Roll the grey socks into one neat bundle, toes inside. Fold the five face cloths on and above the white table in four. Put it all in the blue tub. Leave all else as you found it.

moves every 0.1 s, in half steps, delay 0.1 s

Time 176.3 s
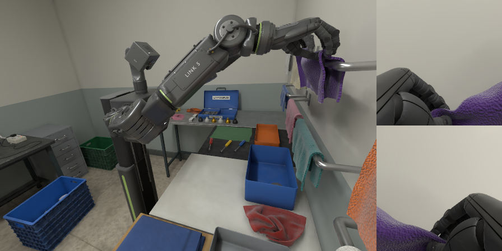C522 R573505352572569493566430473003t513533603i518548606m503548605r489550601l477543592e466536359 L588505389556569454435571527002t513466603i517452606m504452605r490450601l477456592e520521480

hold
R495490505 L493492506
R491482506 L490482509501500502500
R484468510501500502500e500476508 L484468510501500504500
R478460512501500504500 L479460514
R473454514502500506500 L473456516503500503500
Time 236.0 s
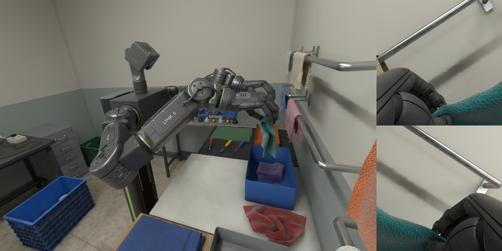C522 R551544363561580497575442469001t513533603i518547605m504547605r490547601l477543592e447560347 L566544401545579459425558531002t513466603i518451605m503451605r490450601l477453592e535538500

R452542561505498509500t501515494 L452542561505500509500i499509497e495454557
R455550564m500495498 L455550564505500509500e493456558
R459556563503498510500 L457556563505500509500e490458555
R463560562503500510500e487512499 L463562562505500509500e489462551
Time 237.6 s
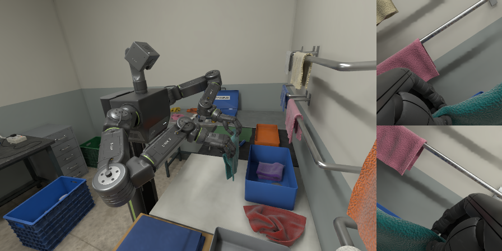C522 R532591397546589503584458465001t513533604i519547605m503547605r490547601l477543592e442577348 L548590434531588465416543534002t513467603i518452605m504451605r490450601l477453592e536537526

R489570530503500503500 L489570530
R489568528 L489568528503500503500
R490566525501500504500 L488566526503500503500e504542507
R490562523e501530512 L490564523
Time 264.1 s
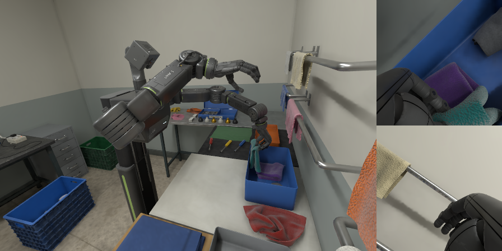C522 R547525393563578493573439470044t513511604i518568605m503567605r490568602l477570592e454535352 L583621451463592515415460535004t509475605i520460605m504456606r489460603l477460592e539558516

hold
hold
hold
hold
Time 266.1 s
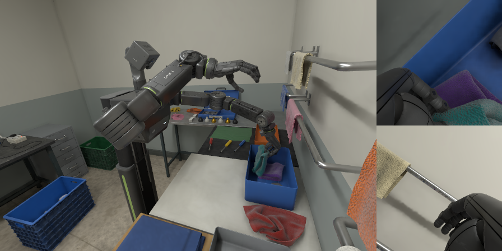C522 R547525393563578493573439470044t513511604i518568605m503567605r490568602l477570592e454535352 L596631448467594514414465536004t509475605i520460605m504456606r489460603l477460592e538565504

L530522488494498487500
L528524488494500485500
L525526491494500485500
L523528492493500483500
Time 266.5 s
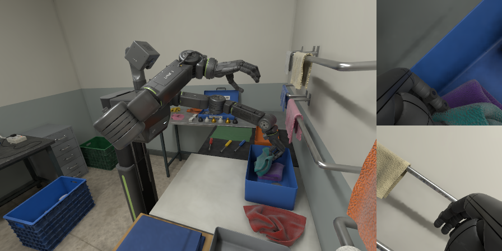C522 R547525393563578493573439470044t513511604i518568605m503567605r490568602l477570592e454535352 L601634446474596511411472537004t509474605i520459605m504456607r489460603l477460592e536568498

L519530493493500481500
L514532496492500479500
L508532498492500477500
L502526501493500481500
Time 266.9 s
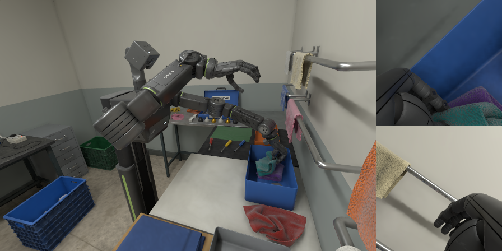C522 R547525393563578493573439470044t513511604i518568605m503567605r490568602l477570592e454535352 L605640444484598507409482538004t509474605i520459605m504456607r489460603l477460592e535572496

L499522502494500485500
L496512501495500491500
L496506501497500495500
hold
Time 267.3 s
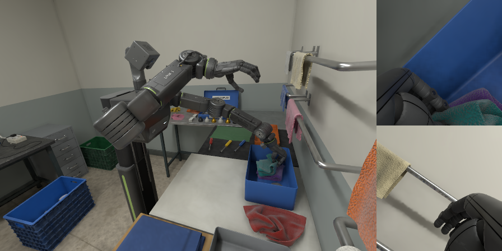C522 R547525393563578493573439470044t513511604i518568605m503567605r490568602l477570592e454535352 L606643444491600504408490538004t509474605i520459605m504455607r489460603l477460592e535574500

hold
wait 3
L497496503
L495496503
hold
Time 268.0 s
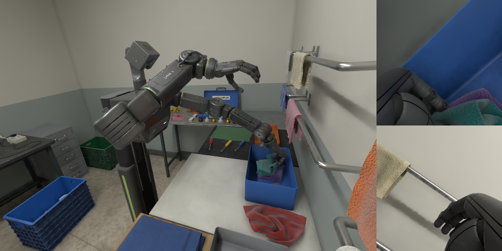C522 R547525393563578493573439470044t513511604i518568605m503567605r490568602l477570592e454535352 L606644444492600503408491538004t509474605i520459605m504455607r489460603l477460592e535574500

hold
hold
hold
L497498503499500496500t505479493i496510496m500507496r500500499l499498500e499494498
L495498503498500494500t504491497i498498500m499497498r500492500l498492501
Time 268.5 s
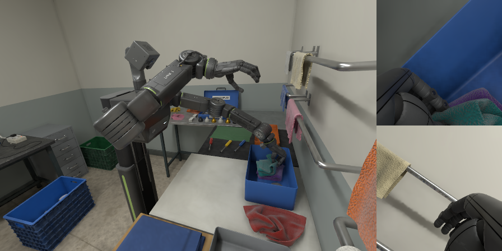C522 R547525393563578493573439470044t513511604i518568605m503567605r490568602l477570592e454535352 L606643444492600503408491538004t509474605i520459605m504455607r489460603l477460592e536574501

L495498503498500492500t504505499i499484501m500489498r500484501l498479501
L493500504496500493500t505510500i500481501m500485499r501480500l500478500
L494500502496500493500t504512500i500480499m500484499l502485499
L494500502496500493500i500488498m500490500
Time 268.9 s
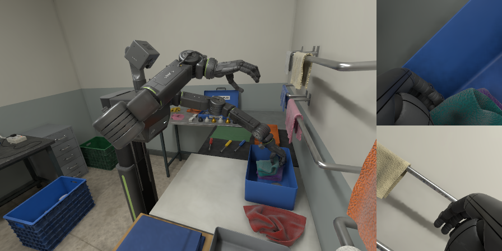C522 R547525393563578493573439470044t513511604i518568605m503567605r490568602l477570592e454534352 L606644444496600502408495538024t512480605i518443607m503443606r489442603l475440593e536572503

L496498501496500493500t500503500i500496499m500496500r500497499l501497499
L495498503496500493500i500501500
L497496503498500492500t500499500i500502500m500501500
L496494501498500492500
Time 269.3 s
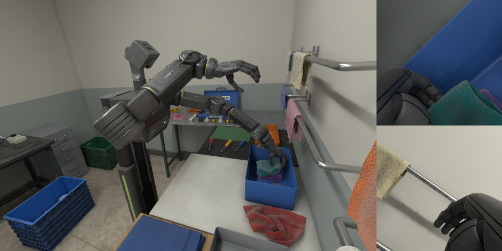C522 R547525393563578493573439470044t513511604i518568605m503567605r490568602l477570592e454534352 L606644444500600500408500538036t513485605i518437606m503436605r489437602l477435592e537572505

L498490501498500492500
L496486501496500493500
L499484502496500493500
L499484502496500493500
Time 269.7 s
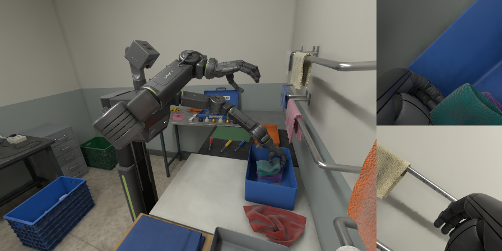C522 R547525393563578493573439470044t513511604i518568605m503567605r490568602l477570592e454534352 L606642444504600499408504538034t513484605i518438605m503437605r489437602l477435591e537571507

L499488502
hold
hold
hold
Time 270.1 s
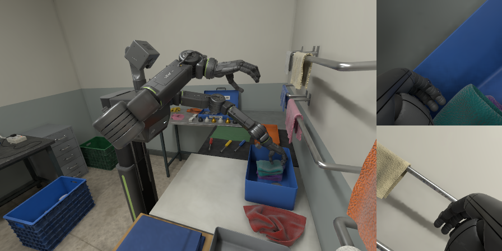C522 R547525393563578493573439470044t513511604i518568605m503567605r490568602l477570592e454534352 L606641444506600497408507538034t513484605i518438605m503437605r489437602l477435591e538570509

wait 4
R499498502 L493482504499500498500t500501500i500499500m500499500r500499500l500499500
R501496504e501492504 L489464505498500494500t500505500i500495500m500495500r500495500l500496500
R502496506e499486504 L482440509495500491500
R503494510e502482508 L476422513494500487500l500496500
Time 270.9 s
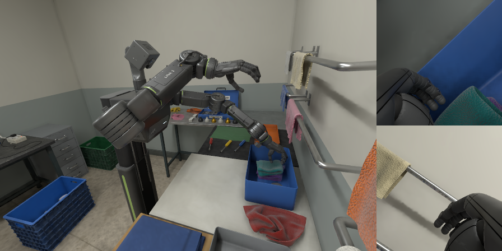C522 R548524393563578493573439470044t513511604i518568605m503567605r490568602l477570592e454534352 L605638444508600497408509538039t513487605i518435605m503434605r489434602l477433592e538569511

R506490513e506484509 L466406520492500486500m500499500l500498500e506446569
R508488514 L457396524487502483500e500446585
R511484518 L447392533485502481500e494450595
R514482521e517476518 L441392536483502482500
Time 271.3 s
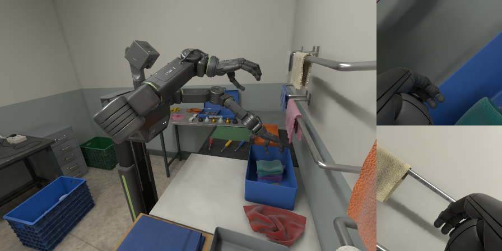C522 R549523394562578493573439470044t513511604i518568605m503567605r490568602l477570592e454531354 L600623447517598492409519538044t513489605i518433605m503432605r489432602l477430592e539561522

R517480524e518472520 L444390540483502482500
R517478526e518470522 L450388538483502482500
R519478526499500498500e521474523 L459386534485502481500
R519478526e525480524 L467386530485504481500
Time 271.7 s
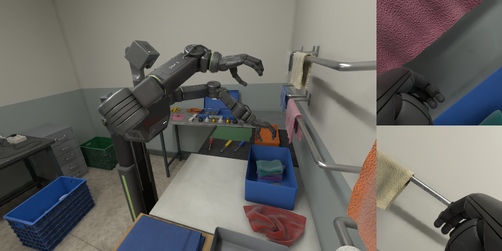C522 R552520398562578493573439470044t513511604i518568605m503567605r490568602l477570592e457527356 L592605453527595483412532536044t513489605i518433605m503432605r489432602l477430592e537554537

R523476525 L474382528485504481500
R524476527 L480380526485504481500
R526474528501498498500 L482378526487504481500
R529474530 L484378525487504481500
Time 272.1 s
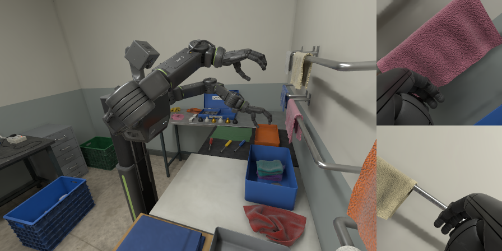C522 R556517402563578493573438470044t513511604i518568605m503567605r490568602l477570592e461524360 L589586457536590474417544534044t513489605i518433605m503432605r489432602l477430592e533549548

R531472531 L485376523486504479500e477472537
R533472529499500496500 L489376522487502481500e478468533
R533470529 L493376519487502481500e480468526
R533470529 L493378514487502481500e482470519
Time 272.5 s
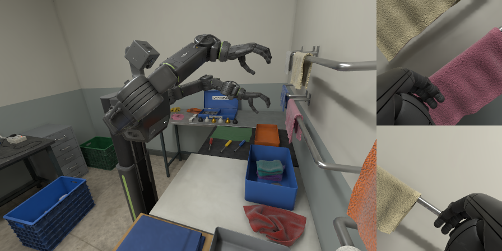C522 R562512407564577494572438470044t513511604i518568605m503567605r490568602l477570592e466522366 L588567460545583467423555532044t513489605i518433605m503432605r489432602l477430592e529545555

R534468528501498498500 L497376511487504483500
R535468530 L500372508490504484500
R537464529 L503368505491504488500
R539464529 L507366502491502488500
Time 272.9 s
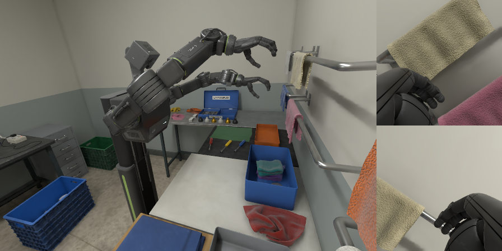C522 R568507412564576495572437470044t513511604i518568605m503567605r490568602l477570592e471519372 L588546462552576461429564530044t513489605i518433605m503432605r489432602l477430592e526540558

R541462528501500496500 L511368501492502488500e498458484
R542464526 L514370498492502488500e497454482
R544466523 L515374496492504488500e500456475
R547472521 L519382495491502488500e501460473
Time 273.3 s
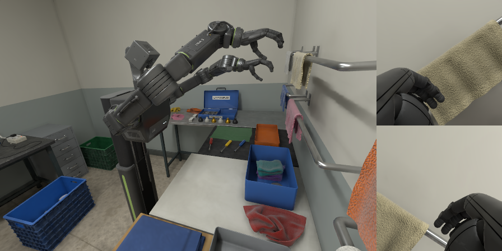C522 R575502417565576495572437470044t513511604i518568605m503567605r490568602l477570592e476516380 L590525462556571457433569528044t513489605i518433605m503432605r489432602l477430592e525534556

R552478515 L527392491492502488500
R556484510499498496500 L536404486493502489500
R561490502 L552420478495502491500
R563494495 L565434472496500493500
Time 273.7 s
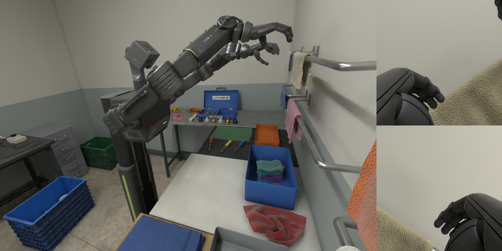C522 R584498419565575495571436471044t513511604i518568605m503567605r490568602l477570592e481515390 L596508461559566453438574526044t513489605i518433605m503432605r489432602l477430592e526527551

R556496493 L565450472
R544498492 L553464475498498494500
R526500495 L533478485
L514488492
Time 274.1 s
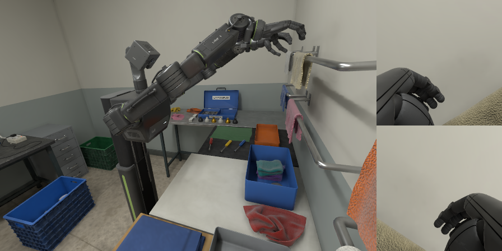C522 R594498418566575496571436471044t513511604i518568605m503567605r490568602l477570592e486516400 L606501456561564453440576525044t513489605i518433605m503432605r489432602l477430592e528524541

hold
hold
hold
hold
hold
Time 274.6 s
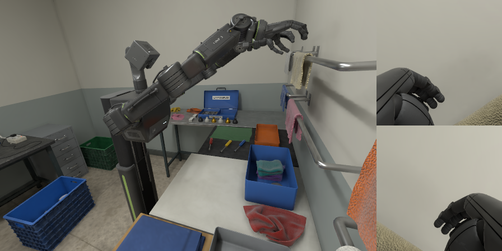C522 R595498418566575495571435471044t513511604i518568605m503567605r490568602l477570592e487517402 L608500456562563453440577525044t513489605i518433605m503432605r489432602l477430592e529523539

R495498497
R493498496 L495500495
hold
L497500495
hold
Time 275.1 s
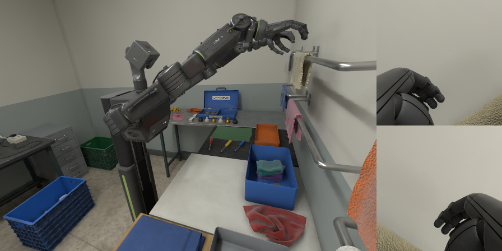C522 R595498418566575495571435471044t513511604i518568605m503567605r490568602l477570592e487517402 L608500456562563453440577524044t513489605i518433605m503432605r489432602l477430592e529523539

hold
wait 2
R497502497 L497500497
R501506496 L503504495
R505512495 L508510492
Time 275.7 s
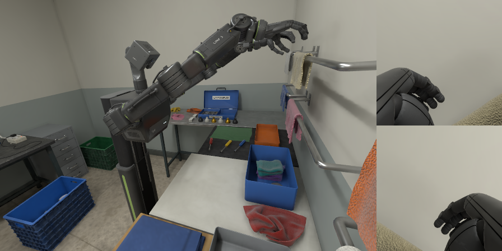C522 R595498418566575495571435471044t513511604i518568605m503567605r490568602l477570592e487517402 L608500455562563453440577524044t513489605i518433605m503432605r489432602l477430592e529523539

R509518494 L512514491
R511520493e506506509 L516516491e505502486
R512522491e506504507 L516516491
R512520491e505504511 L516516491
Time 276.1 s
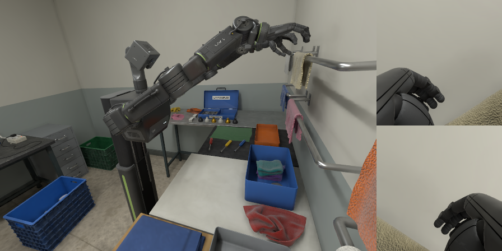C522 R597501417566575495571435471044t513511604i518568605m503567605r490568602l477570592e488518402 L610502454562563453440576525044t513489605i518433605m503432605r489432602l477430592e530524537

R512520491e508506512 L514516492
R512520491 L516516490
R512522492 L516518490
R512522492 L518518489
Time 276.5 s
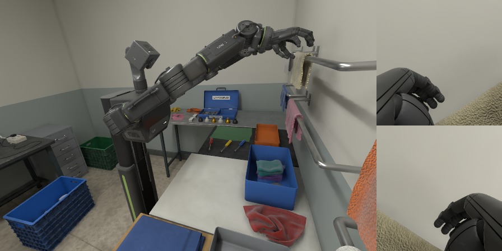C522 R600504416566575495571435471044t513511604i518568605m503567605r490568602l477570592e488518403 L613505453562563453440576525044t513489605i518433605m503432605r489432602l477430592e531525535

R510522491 L516516491
R508518492 L512514492
R505514495 L509510494
R501508496 L505506495
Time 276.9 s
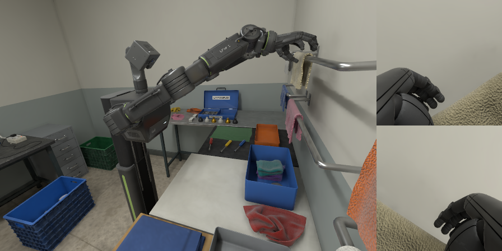C522 R602508415566575495571435471044t513511604i518568605m503567605r490568602l477570592e489520404 L617508452562563453440576525044t513489605i518433605m503432605r489432602l477430592e532526533

hold
hold
hold
hold
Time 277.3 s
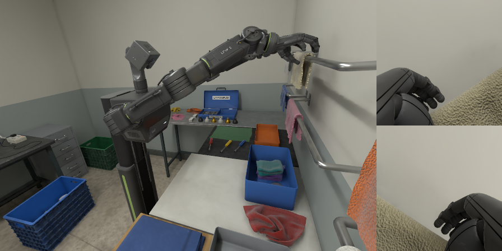C522 R603509414566575495571435471044t513511604i518568605m503567605r490568602l477570592e490521405 L618509451562563453440577525044t513489605i518433605m503432605r489432602l477430592e532526532

hold
R494500500
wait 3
Rt500502500i500498500m500499500r500498500l500498500 Lt500498500i500502500m500502500r500502500l500502500
Rt500505500i500495500m500495500r500495500l500495500 Lt500494500i500505500m500505500r500505500l500506500
Rr500495500 Lm500505500
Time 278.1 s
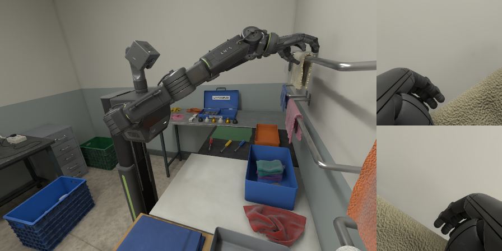C522 R603509415566575495571435471042t513512604i518567605m503567605r490567602l477569592e490521405 L618509451562563453440577525042t513488605i518434605m503433605r489433602l477431592e532527532

Rt500505500i500495500m500495500r500495500l500495500 Lt500495500i500505500m500505500r500505500l500506500
Rt500504500i500495500m500495500r500495500l500495500 Lt500496500i500505500m500505500r500505500l500506500
Rt500504500i500495500m500495500r500495500l500495500 Lt500496500i500505500m500505500r500505500l500505500
Rt500504500i500495500m500495500r500494500l500495500 Lt500496500i500505500m500505500r500505500l500505500
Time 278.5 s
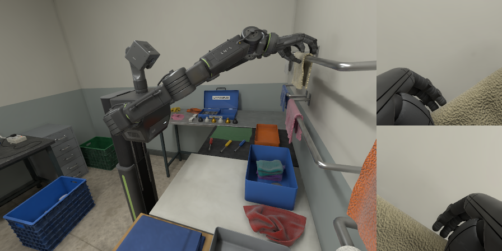C522 R603509415566575495571435471030t513517604i518560605m503560605r490560602l477562592e490521405 L618509451562563453440577524030t513482605i518440605m503440605r489440602l477439592e532527532

Rt500504500i500495500m500495500r500494500l500495500 Lt500495500i500505500m500505500r500505500l500505500
Rt500504500i500495500m500495500r500494500l500495500 Lt500495500i500505500m500506500r500505500l500505500
Rt500505500i500495500m500495500r500494500l500495500 Lt500495500i500505500m500506500r500505500l500505500
Rt500505500i500495500m500495500r500493499l500495500 Lt500495500i500506500m500506500r500505500l500505500
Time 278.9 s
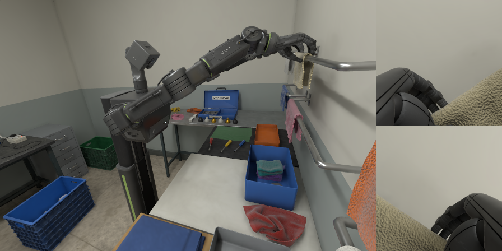C522 R603509415566575495571435471022t513521605i518555605m503555606r490555603l477556592e490521405 L618509451562563453441577524020t513477605i518444606m503444606r489444602l477445592e532526532

Rt500506500i500494500m500494500r500493499l500495500 Lt500494500i500507500m500507499r500506500l500505500
Rt500507499i500493499m500493499r500497499l500495500 Lt500493499i500508499m500509498r500507499l500505500
Rt500503499i500492499m500497499l500495500 Lt500495499i500505499m500504498r500508499l500506500
Rt500507498i499495498m500496498r501496498l500495500 Lt500490497i499508497m500506497r501504498l500507500
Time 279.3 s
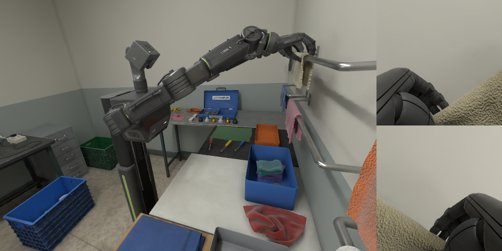C522 R603508414567575495571435471020t513521605i518553606m503554607r489554604l477550592e490521405 L618508451562563453441577525018t513477606i518446607m503446607r489446603l477449592e532526532

Rt500512498i499493498m500495498 Lt501485496i499511497m501507497r501505498l501504499
Rt501516496i499490497m501493497 Lt501482495i499512496m501508497r501506498l501504499
Rt501518496 Lr501504498l501504499
Rt501517495 Ll501503499
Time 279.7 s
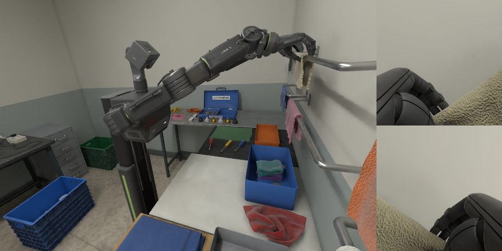C522 R603508414566575495571435472019t513522605i518553606m503554606r490554603l477548592e490521405 L618508451562563453441577525017t512476605i518447606m503447607r489446603l476450592e532526532

Rr500497499
Lr500503499
hold
Ll500502499
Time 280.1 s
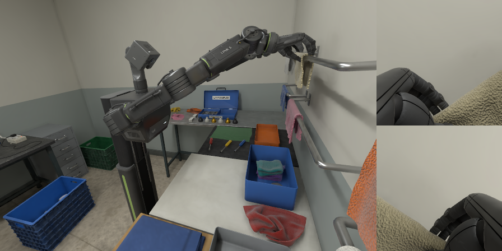C522 R603508414566575495571435472018t513522605i518553607m504554606r490554603l477548592e490521405 L618508451562563453441577525016t512476605i518447606m503447607r489446603l477451592e532526532

Lr500503499
hold
Ll500501500
hold
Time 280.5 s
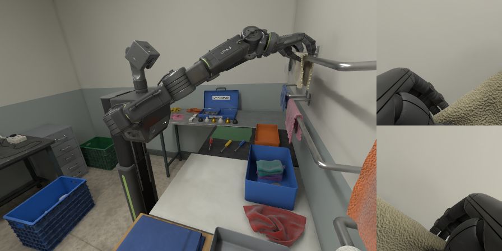C522 R603508414566575495571435472018t513522605i518553607m504554606r490554603l477548592e490521405 L618508451562563453441577525016t512476605i518447606m503446607r489446602l477450592e532526532

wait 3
R494502500t501519494i499488496m500492497 Lt502481494i499512496m500509497
Rt501522493i499486495m500491497r500496499 L496504499t502478492i499514495
L494502500m500510496l500502499
R492500500t502522493 Lt502478492
hold
L494502500l500501500
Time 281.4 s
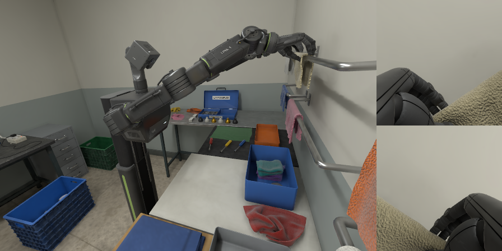C522 R603508415566575495571435472018t513523605i518553606m503554607r489554603l477548592e490521405 L618508451562563453441577525015t512475605i517447606m503446607r489445603l477450592e532526532

R492498500 L494500500
R490498501
L494500500
R490498501r500495498 L494500500
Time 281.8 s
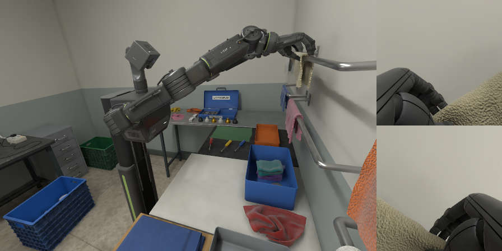C522 R603508415566575495571435472016t513524605i518552606m503554607r489554603l477547592e490521404 L617508452562563453441577525013t513473605i517448606m503446607r489446602l477451592e532526533

Ll500501500
R503506497l500499500 L503508495t501487495r500502500
R501504498
L501506496l500501500
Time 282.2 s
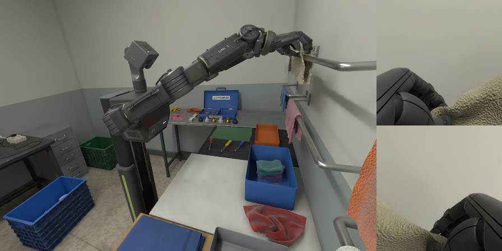C522 R601507415567574495570435472004t514532603i518548605m504551605r489551601l477546592e489521404 L616507452562563453441577524003t513466603i517452605m503450605r489449602l477452592e532526533

R499502498m500494498l500499500 L499504498r500502500
R498502499
R498500499 L498504499l500501500
R496500499t501513495i499490497 L498502499r500502499
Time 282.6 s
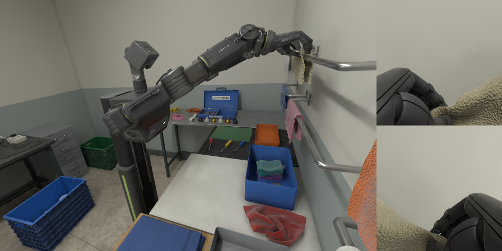C522 R601507415567574495570435471004t514532603i518548605m503550605r489550601l477545592e489520404 L616507452562563453441577524002t513466603i517451605m503450605r489450602l477453592e532526533

R496500499l500499500 L496502499
R494498500 L496500499
Ri499489496m500494498 L494500500l500501500
R491496498t501514495 L494500500
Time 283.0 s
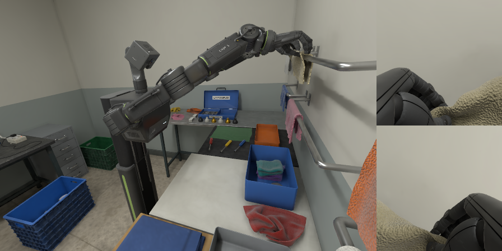C522 R601506415566575495571435471004t513532603i517548606m503550605r489550601l477544592e489520404 L616507452562563453441577524002t513466603i517451605m503451605r489451601l477453592e532526534

R491496498 L494498500
R492496500i500489496m501494498l500499500 L492496500
R492496500 L492496500l500501500
R490494501 L492496500
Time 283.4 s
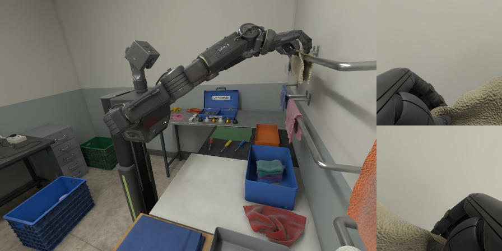C522 R601506415566575495571435471003t513533603i517548606m503549605r489550601l478543592e489520403 L615507452562563453440577524002t513466603i517451605m503451605r489452601l477454592e532526534

R490494501i500488496 L490494501
R490494501 L490494501
R490494501m500495498 L490494501
R490494501t502515494l500499500 L490494501
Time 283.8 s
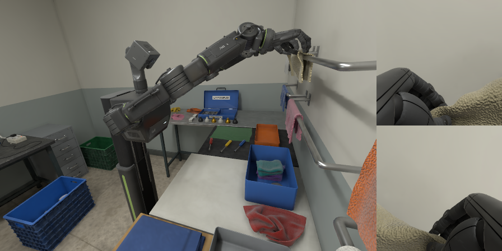C522 R600505416566575495571435471002t513532603i519547606m504547605r489550601l478543592e488519403 L614506453562563453440577525002t513466603i517451605m503451605r489452601l477455592e531525535

Rm500495498
L494496500
hold
hold
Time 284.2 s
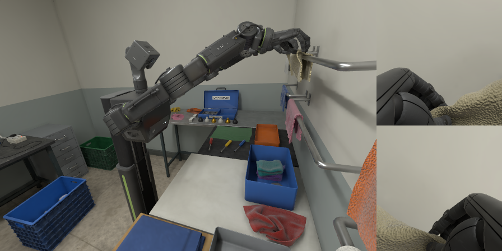C522 R600505416566575495571435471002t513532603i519547606m504547605r489550601l478542592e488519403 L614505453562563453440577524002t513466603i517451605m503451605r489452601l477455592e531525535

hold
hold
hold
hold
R490492501 L494490500501502502500
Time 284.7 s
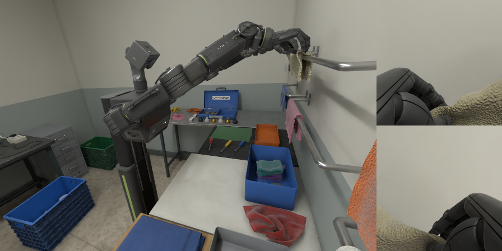C522 R600504416566575495571435471002t513532603i519547606m504547605r489550601l478542592e488519403 L614505453562563453440577524002t513466603i517451605m503451605r489452601l477455592e531525535

R486482502 L490480503501502504500
R478472504499500498500 L485468506502500506500
R472464505499500496500 L477458508504500507500
R465458509498500494500 L472452510505500511500
